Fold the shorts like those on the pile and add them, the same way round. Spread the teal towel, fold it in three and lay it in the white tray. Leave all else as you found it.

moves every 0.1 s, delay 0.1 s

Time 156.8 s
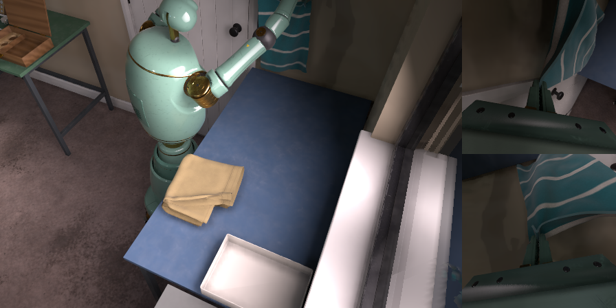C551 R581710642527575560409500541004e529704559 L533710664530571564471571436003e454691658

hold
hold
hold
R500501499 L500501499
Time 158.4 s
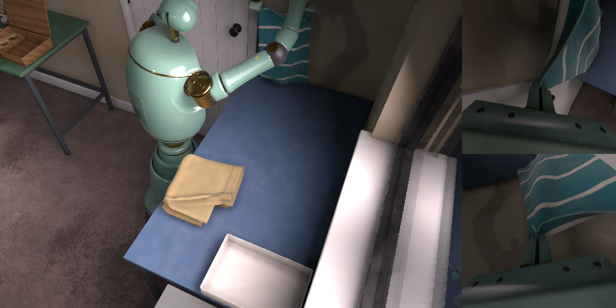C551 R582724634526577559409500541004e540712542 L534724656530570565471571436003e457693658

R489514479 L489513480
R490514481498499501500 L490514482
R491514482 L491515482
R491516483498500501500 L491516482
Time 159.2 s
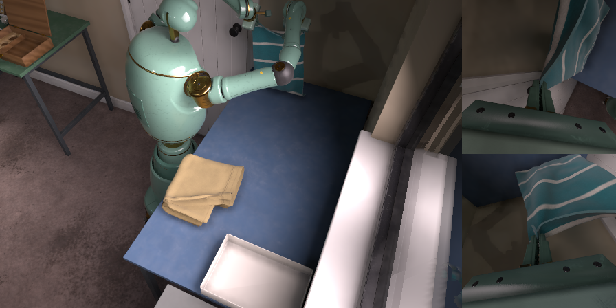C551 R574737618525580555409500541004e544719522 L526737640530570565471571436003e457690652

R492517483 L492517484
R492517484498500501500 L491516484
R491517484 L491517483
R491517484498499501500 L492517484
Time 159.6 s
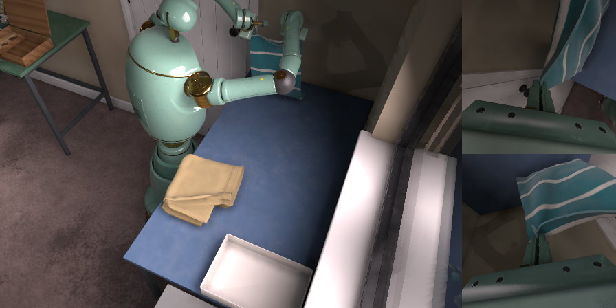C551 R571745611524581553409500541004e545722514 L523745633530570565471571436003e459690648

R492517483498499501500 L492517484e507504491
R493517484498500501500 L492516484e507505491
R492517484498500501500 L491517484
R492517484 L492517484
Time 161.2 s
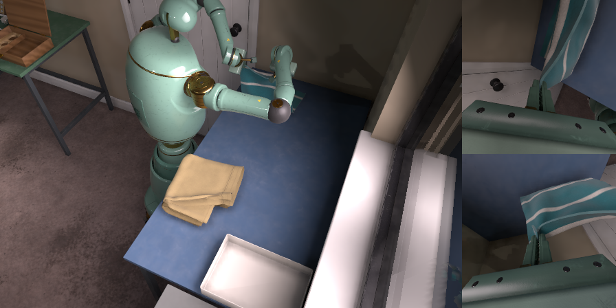C551 R560773586520586546409500541004e540736490 L512773608529571564471571436003e469697628

R499502498 L498502498
hold
R499500500 L499500499
hold
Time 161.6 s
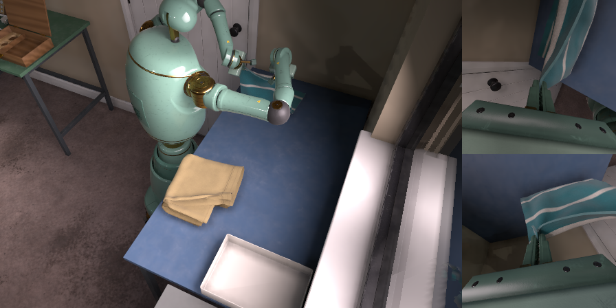C551 R559775585521587546409500541004e540736489 L511775607529571564470570435003e469698627

hold
hold
L500499501
R500499501
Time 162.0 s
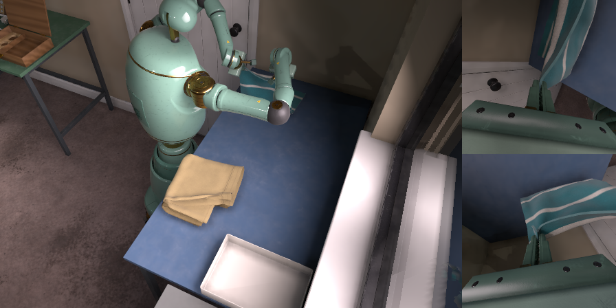C551 R559775585521587546409500541004e540736489 L511775606529571564470570435003e469698626

R500499502 L500500502 B498499500
R501499503 L501500503500499499500e502502504 B497498499
R501499504 L501499503 B497498499
R502500505 L501499505 B496498499
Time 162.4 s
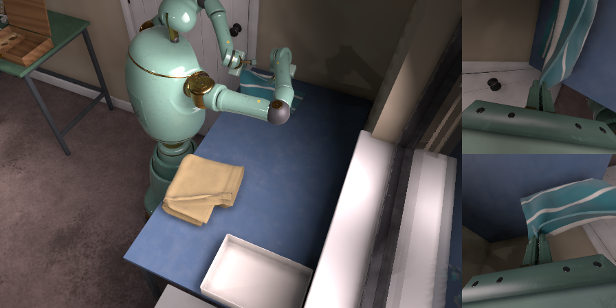C551 R559775585521587546409500541004e539736489 L512775606529571564471571435003e469698627

R502500507500499500500 L501500507 B495497499
R501499507 L502500507 B495496499
R502499507 L503500507 B494496499
R504500509 L503499508 B493496498
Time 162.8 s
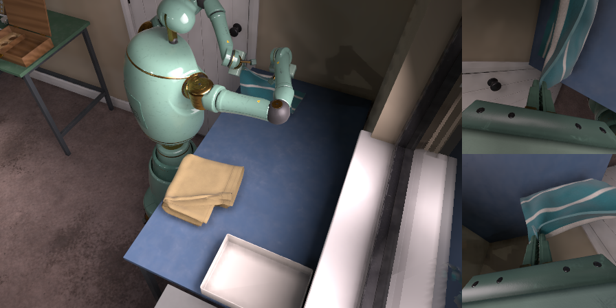C551 R559775585520587546409500541004e540736489 L512775607529571564471571435003e469698627

R503499511 L502499509 B492495498
R503499511 L503499510500499500500 B491494498
R504499511500499500500 L504499511 B490494498
R505499512 L504500512 B490494498
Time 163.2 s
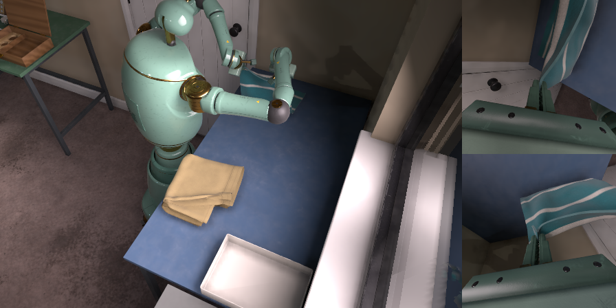C551 R560775585521587546409500542004e539735489 L512775607529571564471570435003e467699626

R504499514 L504500513 B490494498
R505500514 L505499514 B489493498
R505500514500499499500 L505499513500499500500 B488492497
R505499515 L505499513 B488492497
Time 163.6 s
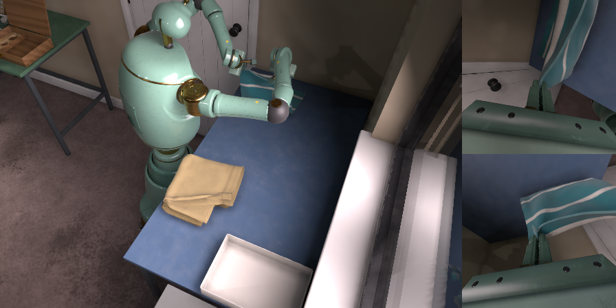C551 R560775585520587545409500541004e538735489 L512775607529571564471570435003e465699626

R506499515 L505499514 B487492497
R506499517 L506500517 B487492497
R505499517501499500500 L505500516500499499500e500506514 B487492497
R506499518 L506499516 B486491497
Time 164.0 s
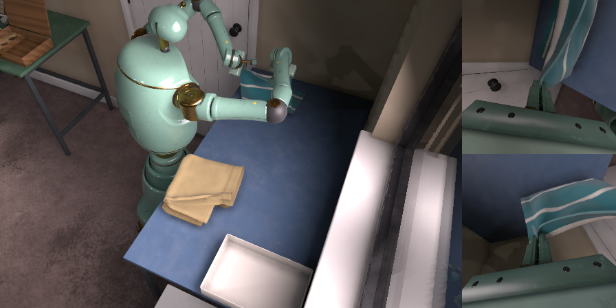C551 R560775585521587545409500541004e537735489 L512775607529571564470570435003e462700625

R507499517500499500500 L506499516 B486491497
R507498517 L506499517 B486491497
R506499519e502496520 L506500517500499500500 B485491497
R506500519e501495518 L507499517 B485491497
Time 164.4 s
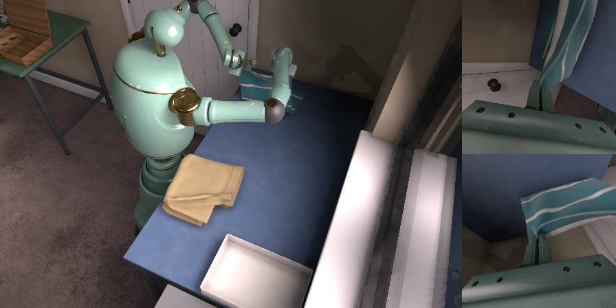C551 R560775585520587545409500541004e534735490 L512775607530571564471570435003e459703624

R506498518501499499500e501498518 L506499517 B486491497
R507499518 L506500517 B486491497
R507500519500499500500 L507500518500499500500 B485491496
R506499518 L506499517 B485491496
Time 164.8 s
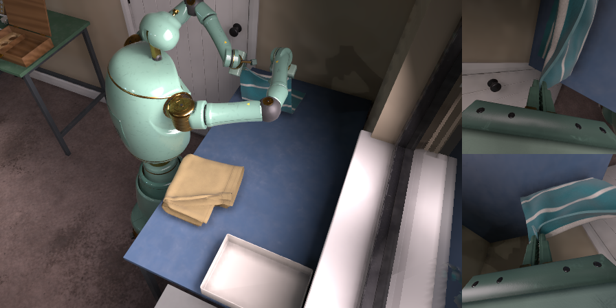C551 R560775585521587546409500541004e531734491 L512775607529571564471570435003e456704623

R506498518 L505499517 B485491497
R507499518500499499500 L506499516500499499500 B486491497
R507499518 L506499517 B486491497
R507499517 L506500516 B486491497
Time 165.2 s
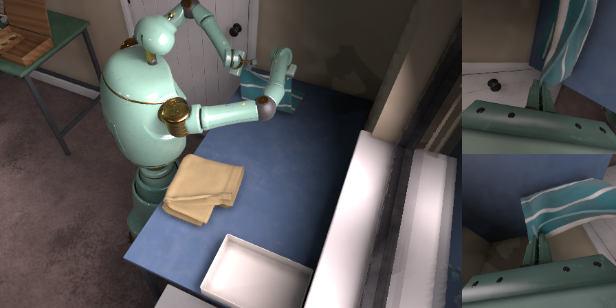C551 R560775585521587545409500541004e526734492 L512775607529571564471570435003e452706620

R505499516501499500500 L506500516 B486491497
R505499516 L505499515501499500500 B487492497
R506499516 L506499515 B488492497
R506500516 L506499515 B488492497
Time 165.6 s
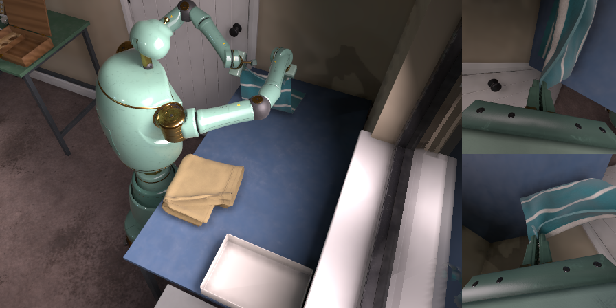C551 R560775585520587546409500541004e522734493 L512775606529571565471571436003e449708618

R505500515500499499500 L505499514 B488493498
R504499514 L504499512 B488493498
R505498513 L504499513500499499500 B489493498
R505499512 L504499511 B490494498
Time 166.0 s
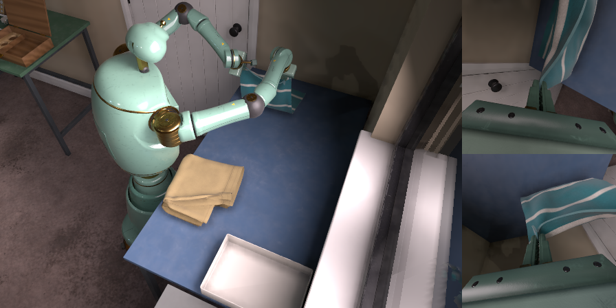C551 R560775585521587545409500541004e516734496 L512775607529571564470571436003e445710616

R505500512 L504500510 B491494497
R504500512 L504500511 B491494498
R503499509500499500500 L503499509 B492495498
R502498509 L502499508 B493496498
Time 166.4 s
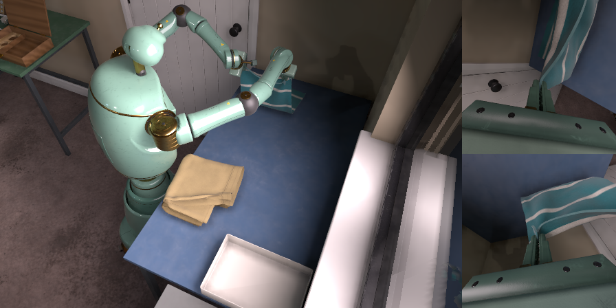C551 R560775585521587545409500542004e511734499 L512775607530570564471571436003e443712613

R503499509 L503499508500499500500 B493496499
R503499508 L503500507 B494496499
R502499506 L502499505 B495497499
R502499504 L501499505 B496497499
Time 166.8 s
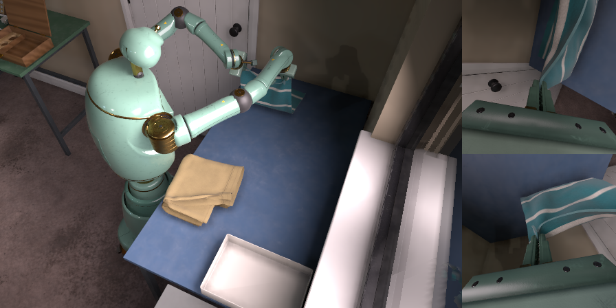C551 R560775585520587545409500542004e505734503 L512775606529570565471571436003e441713611

R501499504 L501500505 B496498499
R500499503 B497499499
R500499502 L500499501 B498499500
R500499501
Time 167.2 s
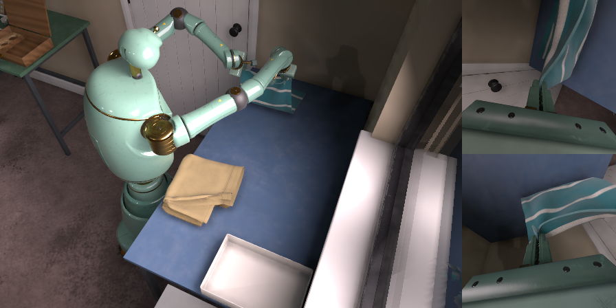C551 R560775585521587545409500542004e502734505 L512775606530570565471571436003e440714611

hold
hold
hold
hold
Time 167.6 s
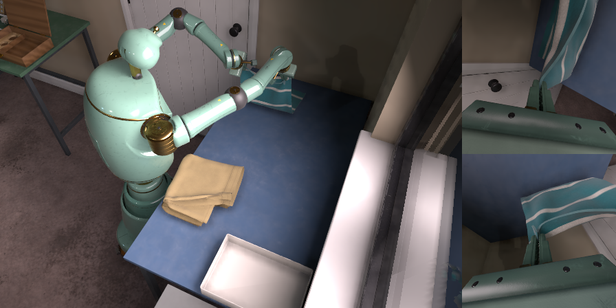C551 R560775585521587545409500542004e501734506 L512775607530570565471571436003e440714611

hold
hold
hold
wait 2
R499500499 L499500499
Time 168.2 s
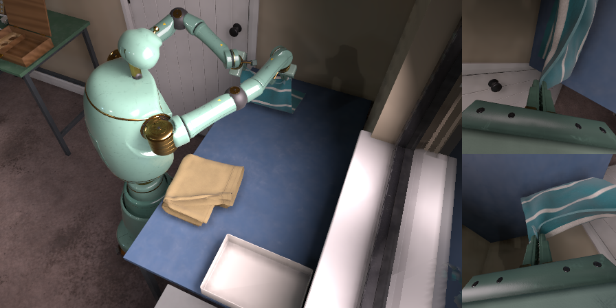C551 R560775585521587545409500542004e501734506 L512775606530570565471571436003e440714611

R499501498 L499501498
R498502497 L498502497
R497503496 L497504496
R497505494 L496505494
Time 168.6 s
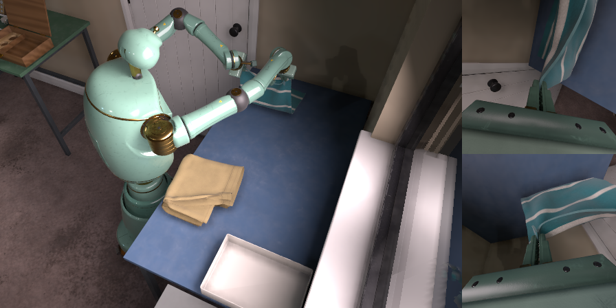C551 R560776584521587545409500542004e502735504 L512776606530570565471571436003e440714610

R496507493499499501500 L496506493
R495508491 L496508491
R494509490 L495510490
R493511488499500501500 L493511488499500500500
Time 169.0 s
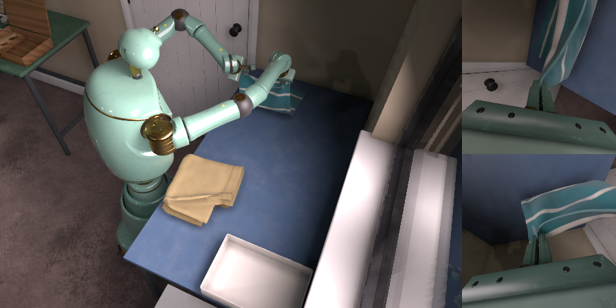C551 R558779581520587545409500541004e506736498 L510779602530570565471571436003e441714609

R493513486 L493512487
R493514486 L493514487
R493514486499499501500 L493514486
R492514485498499501500 L492514485499499501500
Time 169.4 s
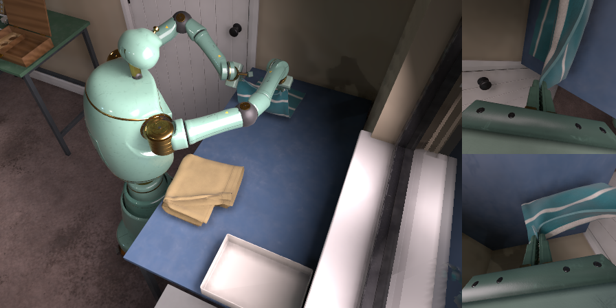C551 R556785575520588544409500542004e510739489 L508785597530571564471571436003e443716607

R492513486 L492514486
R493514486499500501500 L492514486
R493514486498500501500 L493514486
R493514485 L493514485
